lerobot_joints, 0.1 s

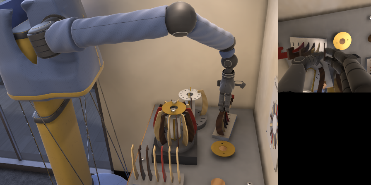R joints 101 9 -127 81 -60 15 -90, 845 -11 202, -2 -5 -100, -31 -95 5, 0, tips 0 -11 176, 15 10 177, -15 10 178. Torso joints 889. Base. Camera 677 -1302 1071, -19 84 -51, 98 16 -10
{"j1.pos": 100.6, "j2.pos": 9.4, "j3.pos": -126.6, "j4.pos": 81.2, "j5.pos": -60.0, "j6.pos": 15.4, "j7.pos": -89.9, "grip.pos": 0, "thumb_x.pos": 0.0, "thumb_y.pos": -11.2, "thumb_z.pos": 175.8, "index_x.pos": 15.2, "index_y.pos": 10.2, "index_z.pos": 177.1, "middle_x.pos": -15.2, "middle_y.pos": 10.0, "middle_z.pos": 177.7, "t1.pos": 889.3, "forward.pos": 0.0, "left.pos": 0.0, "turn_left.pos": 0.0}

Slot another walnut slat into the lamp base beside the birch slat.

{"j1.pos": 101.6, "j2.pos": 9.5, "j3.pos": -126.1, "j4.pos": 81.6, "j5.pos": -60.7, "j6.pos": 16.0, "j7.pos": -89.8, "grip.pos": 0, "thumb_x.pos": 0.0, "thumb_y.pos": 17.0, "thumb_z.pos": 159.8, "index_x.pos": 15.2, "index_y.pos": -11.1, "index_z.pos": 167.0, "middle_x.pos": -15.2, "middle_y.pos": -13.2, "middle_z.pos": 166.4, "t1.pos": 889.4, "forward.pos": 0.0, "left.pos": 0.0, "turn_left.pos": 0.0}
